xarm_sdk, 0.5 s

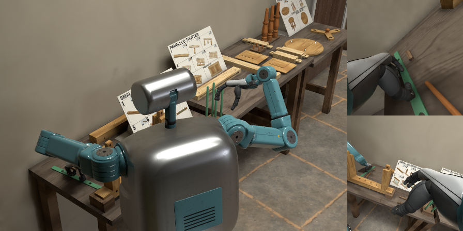R 362 -400 353, -1 47 -88, 93 33 16, 74, tips 15 2 124, 22 91 125, 4 91 126. L 574 244 0, 0 0 -100, -85 -53 0, 23, tips 16 -20 105, 16 -74 108, 6 -43 69. Base. Camera -1162 591 1387, 77 -37 -52, -44 -90 0
right.set_servo_cartesian([362.3, -400.3, 352.6, 169.6, -25.9, 114.1])
right.set_gripper_position(652)
right.move_thumb(14.8, 2.2, 124.4)
right.move_index(21.6, 90.9, 125.5)
right.move_middle(4.3, 90.7, 125.7)
left.set_servo_cartesian([574.1, 243.7, -0.5, -179.9, -0.2, -57.9])
left.set_gripper_position(207)
left.move_thumb(16.1, -20.5, 105.4)
left.move_index(16.3, -74.2, 107.7)
left.move_middle(6.4, -43.4, 69.5)
base.move(0.0, 0.0, 0.0)

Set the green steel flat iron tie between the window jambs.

right.set_servo_cartesian([363.5, -399.8, 352.3, 169.7, -26.0, 114.1])
right.set_gripper_position(653)
right.move_thumb(15.0, 1.6, 124.3)
right.move_index(21.5, 91.0, 125.4)
left.set_servo_cartesian([574.5, 242.3, 21.5, -179.9, -0.2, -57.4])
left.set_gripper_position(78)
left.move_thumb(16.7, -30.5, 103.4)
left.move_index(18.4, -62.6, 102.9)
left.move_middle(6.5, -43.5, 63.6)
base.move(-0.1, 0.0, 0.0)
